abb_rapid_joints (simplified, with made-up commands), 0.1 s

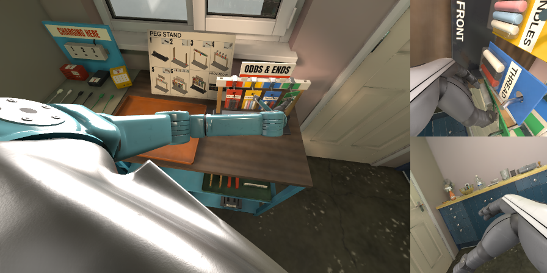R joints -53 13 28 109 40 23 62, 233 -493 100, 93 16 -34, 25 -93 25, 96, tips 15 -12 123, 21 106 124, 4 106 125. L joints 49 13 -61 78 -4 -59 -123, 656 76 149, 99 -10 5, -5 -6 100, 34, tips 16 -13 124, 16 -81 126, 6 -44 73. Torso joints 358. Base. Head 38 55. Camera 108 44 602, 45 35 -82, 62 -79 0
T_ROB_R: MoveAbsJ [-53.3,12.9,28.0,109.3,39.9,22.7,61.8], v10, fine, tool0;
T_ROB_R: g_MoveTo 96.0;
T_ROB_R: Set_thumb [15.0,-12.0,123.1];
T_ROB_R: Set_index [21.2,105.6,124.3];
T_ROB_R: Set_middle [4.0,106.3,125.3];
T_ROB_L: MoveAbsJ [48.7,12.9,-60.7,78.5,-3.6,-59.0,-123.1], v10, fine, tool0;
T_ROB_L: g_MoveTo 33.9;
T_ROB_L: Set_thumb [15.6,-13.4,124.2];
T_ROB_L: Set_index [15.6,-81.1,125.5];
T_ROB_L: Set_middle [6.3,-43.5,72.8];
Set_torso [357.5];
Set_base [0.0,0.0,0.0];
Set_head [38.1,55.4];

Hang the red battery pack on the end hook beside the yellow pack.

T_ROB_L: MoveAbsJ [48.7,13.0,-60.7,78.5,-3.6,-59.1,-123.1], v10, fine, tool0;
T_ROB_L: g_MoveTo 35.3;
T_ROB_L: Set_thumb [15.4,-13.1,124.2];
T_ROB_L: Set_index [15.5,-80.0,125.5];
T_ROB_L: Set_middle [6.3,-43.9,74.4];
Set_base [0.1,0.2,0.0];
Set_head [37.9,55.4];
